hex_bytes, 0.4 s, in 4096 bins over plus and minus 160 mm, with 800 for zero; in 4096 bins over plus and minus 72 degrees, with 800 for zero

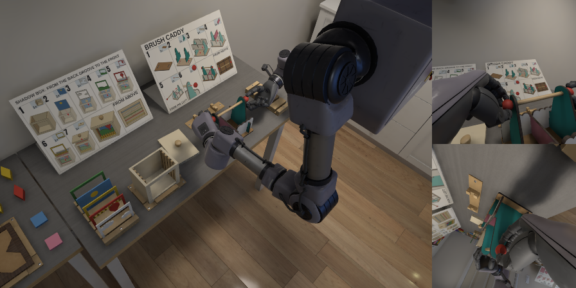R 168 868 908, -74 -34 -58, -15 92 -36, 16, tips 15 32 124, 22 64 125, 5 62 124, -12 43 56, -28 40 50. L 29 865 782, 17 68 71, 60 50 -62, 15, tips 15 -32 124, 22 -65 125, 5 -60 125, -12 -43 56, -28 -40 51. Base. Camera 1828, 4 79 61, 100 -5 0

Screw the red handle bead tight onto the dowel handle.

7F77F18088059CDCE2FD77F67F280D80080080080080A80C800800800800800800800800800800800800FE5800800800800800800800800800800800800800800800800800800
